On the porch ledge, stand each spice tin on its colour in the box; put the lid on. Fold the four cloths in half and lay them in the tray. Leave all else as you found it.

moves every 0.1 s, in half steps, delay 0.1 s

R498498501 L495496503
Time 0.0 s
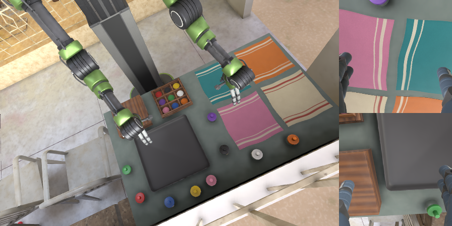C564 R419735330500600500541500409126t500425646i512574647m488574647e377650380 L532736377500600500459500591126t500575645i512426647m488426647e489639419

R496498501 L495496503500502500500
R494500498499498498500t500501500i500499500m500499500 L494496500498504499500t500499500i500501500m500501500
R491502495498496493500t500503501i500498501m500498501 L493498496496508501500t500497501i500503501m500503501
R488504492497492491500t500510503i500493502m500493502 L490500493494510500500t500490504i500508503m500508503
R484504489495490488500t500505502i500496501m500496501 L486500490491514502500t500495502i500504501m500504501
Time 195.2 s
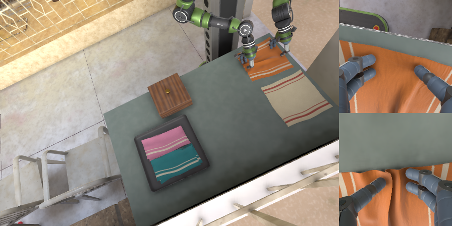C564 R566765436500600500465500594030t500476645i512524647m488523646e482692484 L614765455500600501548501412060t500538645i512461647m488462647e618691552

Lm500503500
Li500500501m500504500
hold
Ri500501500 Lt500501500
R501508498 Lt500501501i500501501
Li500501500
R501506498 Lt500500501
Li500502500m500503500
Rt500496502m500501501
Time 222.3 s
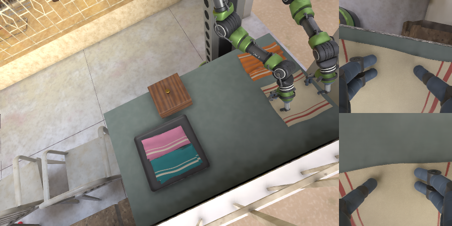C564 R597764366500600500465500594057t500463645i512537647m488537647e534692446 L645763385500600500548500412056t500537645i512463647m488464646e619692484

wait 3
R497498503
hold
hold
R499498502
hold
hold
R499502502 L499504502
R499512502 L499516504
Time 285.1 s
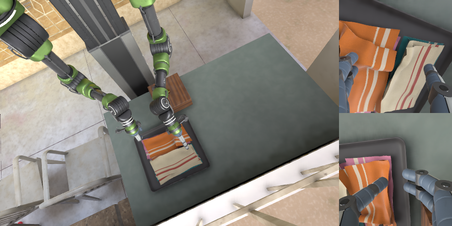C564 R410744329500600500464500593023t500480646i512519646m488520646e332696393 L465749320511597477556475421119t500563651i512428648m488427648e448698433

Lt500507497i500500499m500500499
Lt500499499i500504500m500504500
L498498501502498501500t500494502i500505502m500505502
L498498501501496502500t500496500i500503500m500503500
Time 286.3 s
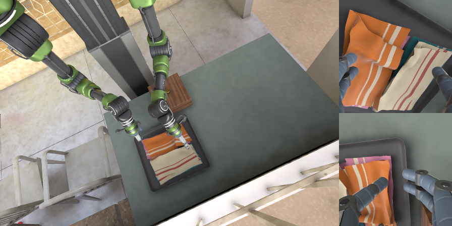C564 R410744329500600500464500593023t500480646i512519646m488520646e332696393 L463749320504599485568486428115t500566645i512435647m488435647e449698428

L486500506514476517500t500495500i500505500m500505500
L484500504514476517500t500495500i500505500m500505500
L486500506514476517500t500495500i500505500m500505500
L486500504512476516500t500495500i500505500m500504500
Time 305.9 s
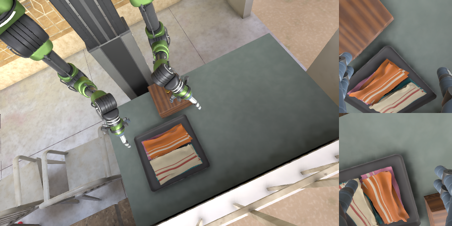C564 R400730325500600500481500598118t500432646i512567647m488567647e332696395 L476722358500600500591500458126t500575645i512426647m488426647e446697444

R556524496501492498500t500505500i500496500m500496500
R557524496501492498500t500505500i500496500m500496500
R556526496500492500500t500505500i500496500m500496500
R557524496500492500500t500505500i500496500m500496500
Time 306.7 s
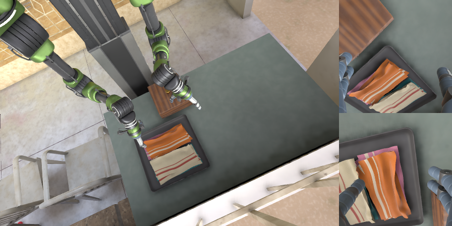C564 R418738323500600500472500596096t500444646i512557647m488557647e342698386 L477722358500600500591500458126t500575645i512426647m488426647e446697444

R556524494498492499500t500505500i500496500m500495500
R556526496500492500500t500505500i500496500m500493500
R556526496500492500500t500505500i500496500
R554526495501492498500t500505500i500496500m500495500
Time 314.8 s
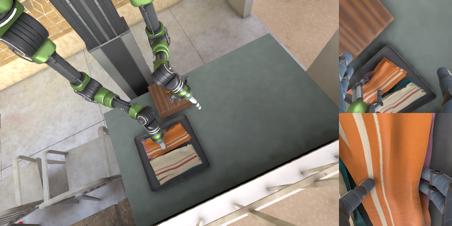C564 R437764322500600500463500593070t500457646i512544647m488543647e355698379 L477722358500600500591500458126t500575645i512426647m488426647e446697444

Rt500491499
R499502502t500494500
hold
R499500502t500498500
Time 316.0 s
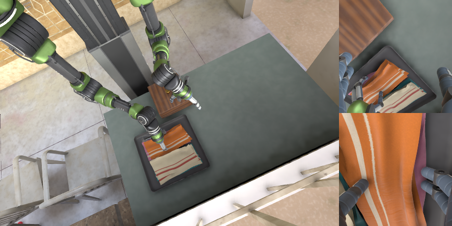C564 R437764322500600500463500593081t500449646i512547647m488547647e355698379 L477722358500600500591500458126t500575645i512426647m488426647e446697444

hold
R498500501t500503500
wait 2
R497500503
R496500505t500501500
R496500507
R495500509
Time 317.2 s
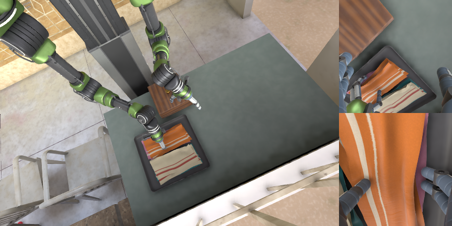C564 R437764324500600500463500593078t500452646i512547647m488547647e354698379 L477722358500600500591500458126t500575645i512426647m488426647e446697444

R495500509t500501500
R496500507
Rt500502499
hold
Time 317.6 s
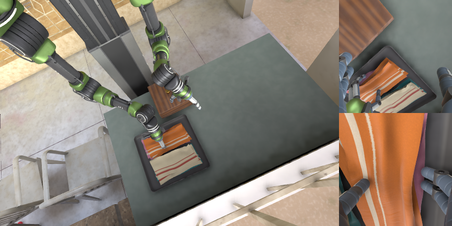C564 R436764325500600500463500593080t500451646i512547647m488547647e353698380 L477722358500600500591500458126t500575645i512426647m488426647e446697444

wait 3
R499496502
R499492502
R500486500
R500478500
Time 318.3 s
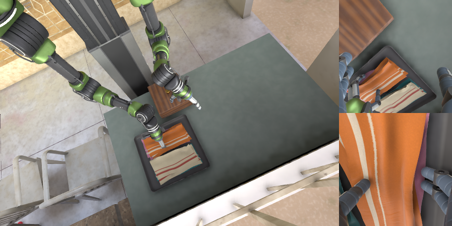C564 R436764325500600500463500593078t500452645i512547647m488547647e353698380 L477722358500600500591500458126t500575645i512426647m488426647e446697444

R499472498t500499500
R499466498
R500464494
R503462489t500501500i500499500m500499500
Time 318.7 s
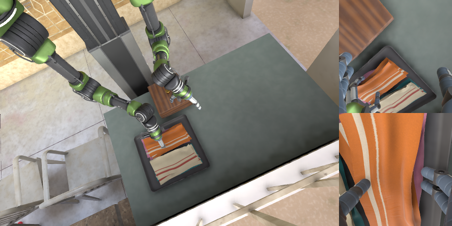C564 R436760325500600500463500593079t500452645i512547647m488547647e352698380 L477722358500600500591500458126t500575645i512426647m488426647e446697444

R506470479
R507478469
R510488461t500505500i500497500m500497500
R509494457t500501500i500499500m500500499
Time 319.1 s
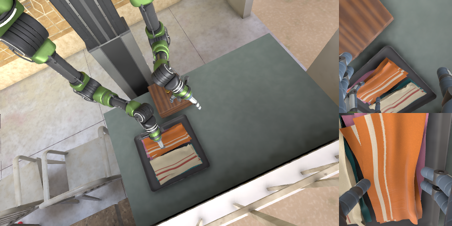C564 R437755322500600500463500593077t500452645i512547647m488547647e354698379 L477722358500600500591500458126t500575645i512426647m488426647e446697444

R510498453t500505500i500496500m500496500
R510498453500498500500t500501500i500499500m500499500
R511498451i500499500
R510498453i500499500m500499500
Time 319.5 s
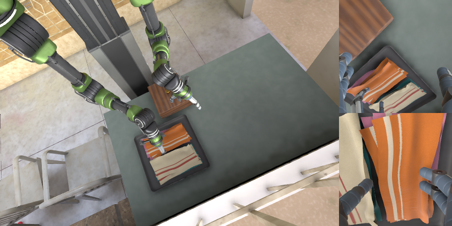C564 R439755315500600500463500593071t500456645i512544647m488544646e358698376 L477722358500600500591500458126t500575645i512426647m488426647e446697444

R510498453
R510498453t500501500
R510498453i500499500m500499500
R512498452m500499500
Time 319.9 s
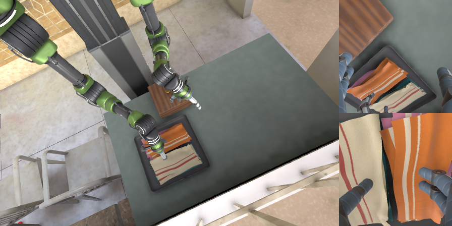C564 R440754307500600501462499593070t500456645i512543647m488543646e363697372 L477722358500600500591500458126t500575645i512426647m488426647e446697444

R510498453
R512500453
R507508462
R507516471
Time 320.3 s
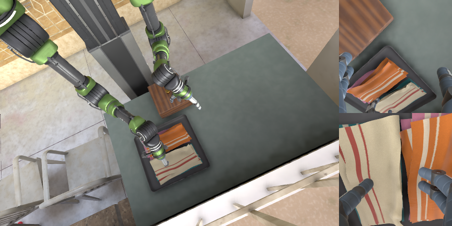C564 R442754300500600501462499593069t500457645i512543647m488543646e367695368 L477722358500600500591500458126t500575645i512426647m488426647e446697445

R504528480
R504534487
R504536487
R507530485
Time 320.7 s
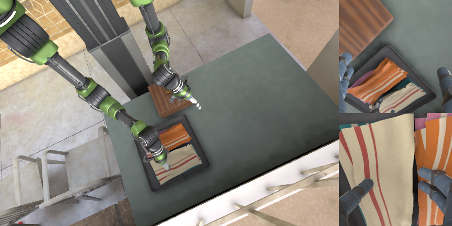C564 R444758295500600501462499593069t500457645i512543647m488543646e370694365 L477722358500600500591500458126t500575645i512426647m488426647e446697445

R507522483
R508516481
R505512485
R503508489
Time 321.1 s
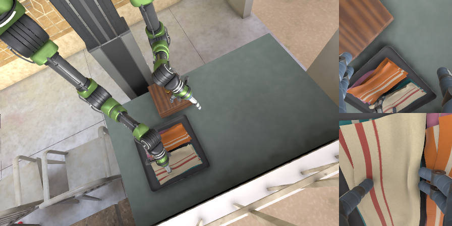C564 R445763293500600501462499593069t500457645i512543647m488543646e372693363 L477722358500600500591500458126t500575645i512426647m488426647e446697445

hold
hold
R500498500
hold
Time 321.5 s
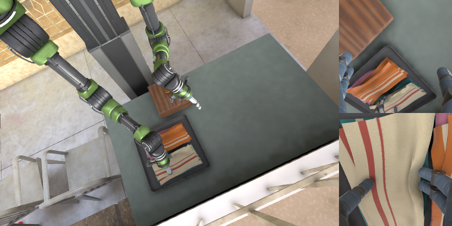C564 R445764291500600500462500593069t500457645i512543647m488543646e373693362 L477722358500600500591500458126t500575645i512426647m488426647e446697445

hold
R500500500
hold
R498502499
R498502499
R498502499
hold
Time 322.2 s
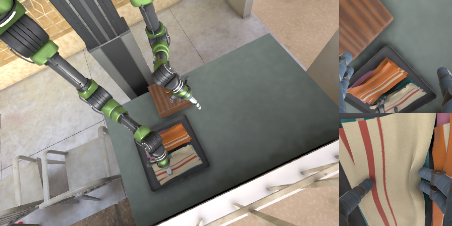C564 R446764291500600500462500593069t500457645i512543647m488543646e374693361 L477722358500600500591500458126t500575645i512426647m488426647e446697445

hold
R500500500
Rt500499501
hold
hold
Rt500499500
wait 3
R498500501498500499500t500497500i500501500m500501500
hold
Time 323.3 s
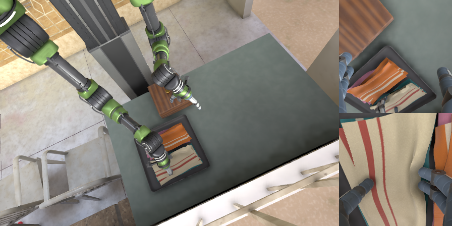C564 R446764290500600500462500593069t500457646i512543647m488543646e374692361 L477722358500600500591500458126t500575645i512426647m488426647e446697445

R498502499t500495500i500503500m500503500
hold
Rt500496499
R500500500i500503500
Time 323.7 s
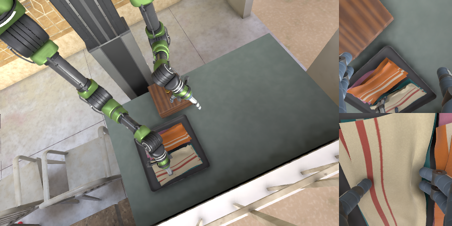C564 R446764290500600499462501593074t500453646i512544647m488544646e374693361 L477722358500600500591500458126t500575645i512426647m488426647e446697445

Rt500496499i500504500m500504500
Rt500496500i500505500
R498500499t500495500i500506500m500506500
R498500499i500506500
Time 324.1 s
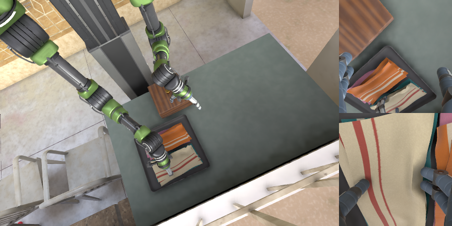C564 R446764290500600499462501593080t500450645i512547647m488547646e374692361 L477722358500600500591500458126t500575645i512426647m488426647e446697445

Rm500505500
R500500500t500498501
Rt500499501i500499500m500500501
R500500500t500505500i500497500m500496500
Rt500513500i500491500m500490500
Rt500521499i500486500m500484500
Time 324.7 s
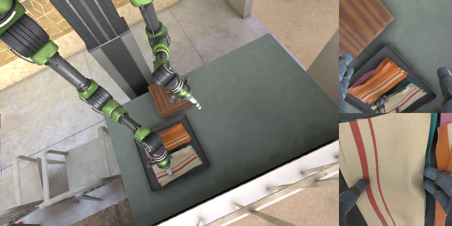C564 R446764290500600499462501593085t500448646i512550647m488551647e374692361 L477722358500600500591500458126t500575645i512426647m488426647e446697445

Rt500521498i500485499m500484499
Rt500514498i500488499
Rt500508499i500491499m500491499
Ri500494500m500494500
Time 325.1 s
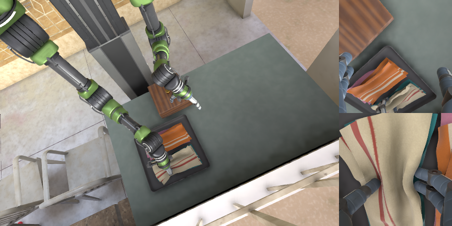C564 R446764290500600499462501593048t500469644i512535646m488534646e374692361 L477722358500600500591500458126t500575645i512426647m488426647e446697445

Rt500502501
hold
Rt500500501
hold
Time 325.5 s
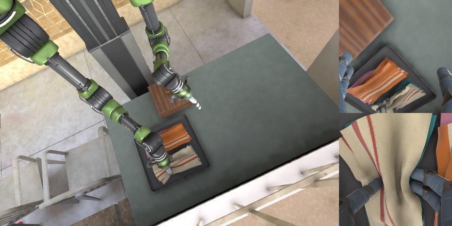C564 R446764290500600499462501593040t500472645i512530646m488529646e374692361 L477722358500600500591500458126t500575645i512426647m488426647e446697445

hold
Rt500499501i500500501
Rt500491501i500507501m500507501
Rt500480501i500517501m500517501
Rt500477500i500520500m500521500
Rt500480499i500518499m500518499
Rt500486499i500513499m500513499
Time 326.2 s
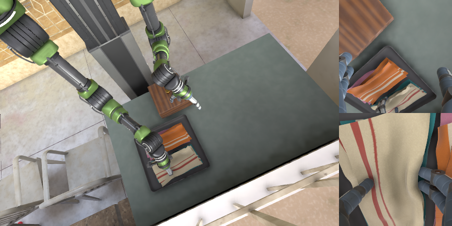C564 R446764290500600499462501593075t500454646i512546647m488545647e374692361 L477722358500600500591500458126t500575645i512426647m488426647e446697445

Rt500490499i500509499m500508499
Ri500504499m500501500
Ri500498500m500498500
Rt500499500i500496501
Rt500501501
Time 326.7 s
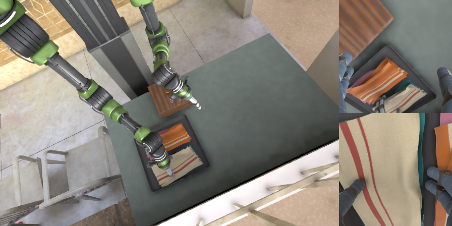C564 R446764290500600499462501593095t500442645i512555646m488553646e374692361 L477722358500600500591500458126t500575645i512426647m488426647e446697445

Rt500502500
Rt500503500i500499500
Rt500504501
Rt500504501
Rt500504501
Rt500504500
hold
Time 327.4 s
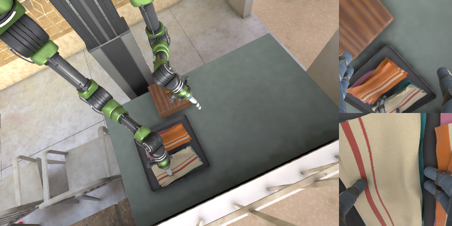C564 R446764290500600499462501593089t500446646i512551647m488552646e374692361 L477722358500600500591500458126t500575645i512426647m488426647e446697445

Rt500503500
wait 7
Rt500501500
R497500503
R496500505
R496500507
R495500509
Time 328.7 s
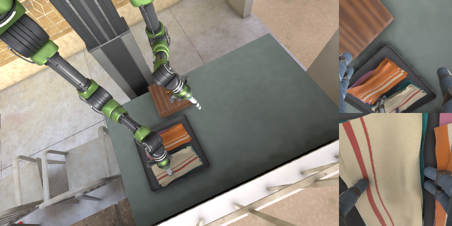C564 R446764290500600499462501593086t500448645i512551647m488552646e374692361 L477722358500600500591500458126t500575645i512426647m488426647e446697445

hold
R496500507t500500501
R496500505
hold
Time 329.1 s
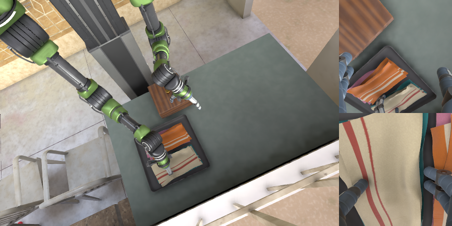C564 R445764291500600499462501593087t500447646i512551647m488552646e373693362 L477722358500600500591500458126t500575645i512426647m488426647e446697445

R497500503t500501500
hold
Rt500502500
hold
Rt500502500
R498496501
R498490501
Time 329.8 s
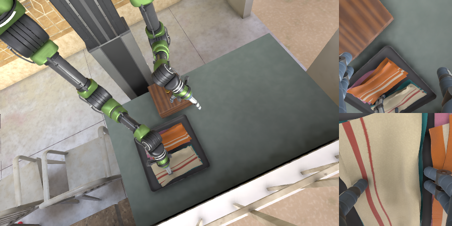C564 R445764291500600499462501593087t500447646i512551647m488552646e373693362 L477722358500600500591500458126t500575645i512426647m488426647e446697445

R499482502
R500470500
R500460500t500499500
R498450501t500499500
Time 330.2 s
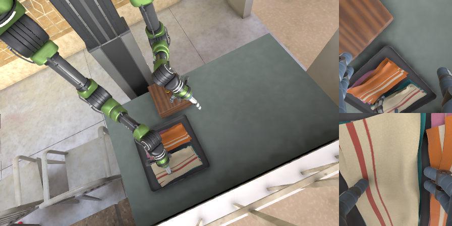C564 R445762291500600499462501593086t500449646i512551647m488552646e372693362 L477722358500600500591500458126t500575645i512426647m488426647e446697445

R493444502
R488440507
R476442512500502500500
R463448518500506500500
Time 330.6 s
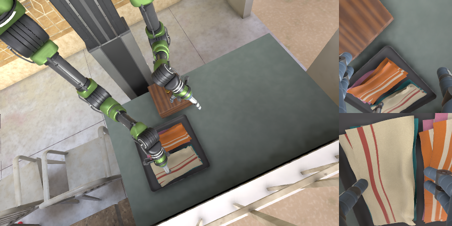C564 R444753292500600499462501593087t500448646i512551647m488552646e371694363 L477722358500600500591500458126t500575645i512426647m488426647e446697445

R449454522500508500500t500497500i500502500m500501501
R440460526500510500500
R435466529500510500500t500492500i500508500m500507500
R432468532502510501500
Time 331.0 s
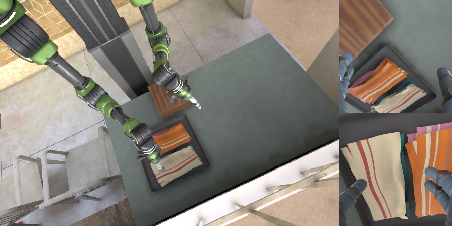C564 R437746295501600499466501594091t500445646i512553647m488553647e366696367 L477722358500600500591500458126t500575645i512426647m488426647e446697445

R430470531502510501500t500493500i500508500m500508500
R430468531502510501500t500493500i500508500m500508500
R430470531500510500500t500492500i500508500m500508500
R430468533500510500500t500491500i500509500m500509500
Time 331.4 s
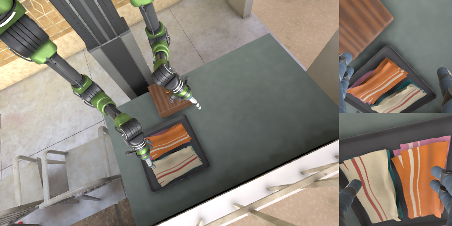C564 R426741300501600500472500596110t500436646i512563647m488563647e358697373 L477722358500600500591500458126t500575645i512426647m488426647e446697445

R430470533500510500500t500493500
R430470533502510501500t500493500i500506500m500507500
R430470531501510502500i500504500m500504500
R430470531501510502500
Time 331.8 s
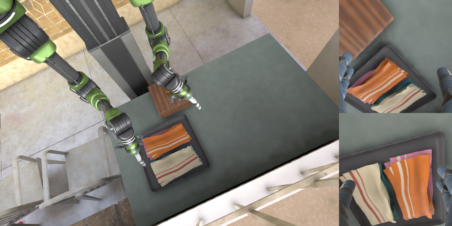C564 R415736305501600500477500597126t500426646i512573647m488573647e351698380 L477722358500600500591500458126t500575645i512426647m488426647e446697444

R430468531499510502500
R430470531500512500500
R431470534500510500500
R432470532500510500500
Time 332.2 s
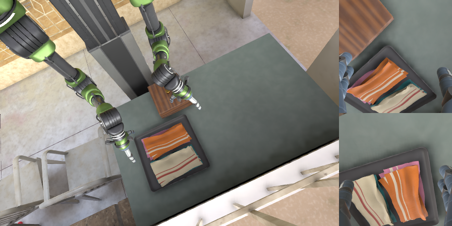C564 R404732309501600500483500598126t500425646i512574647m488574647e344698386 L477722358500600500591500458126t500575645i512426647m488426647e446697444

R434470530500510500500
R439472528500510500500
R446476526502508501500
R456480522501506502500
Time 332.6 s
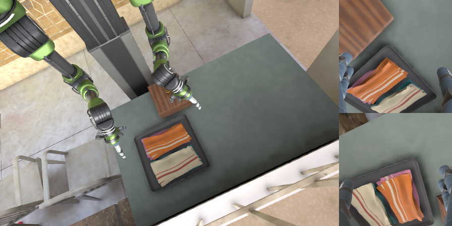C564 R394727314501600500488500599126t500425646i512574647m488574647e339697393 L476722358500600500591500458126t500575645i512426647m488426647e446697444

R464484516
R473488513499504502500
R481492509
hold
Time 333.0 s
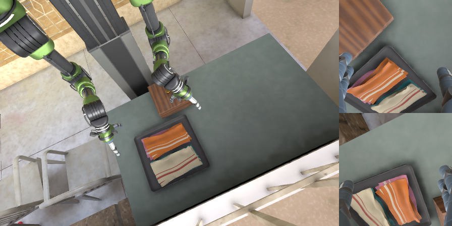C564 R389725316500600500491500600126t500425646i512574647m488574647e336696398 L476722358500600500591500458126t500575645i512426647m488426647e446697444

hold
hold
R499498502
hold
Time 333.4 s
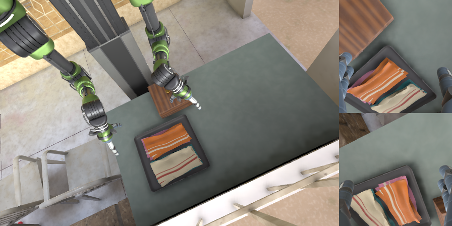C564 R388724317500600500491500600126t500425646i512574647m488574647e335696399 L476722358500600500591500458126t500575645i512426647m488426647e446697444

hold
hold
hold
hold
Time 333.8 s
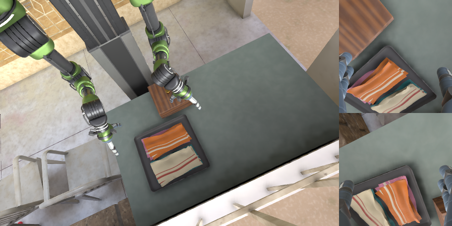C564 R388724317500600500491500600126t500425646i512574647m488574647e335696399 L476722358500600500591500458126t500575645i512426647m488426647e446697444

hold
hold
hold
hold
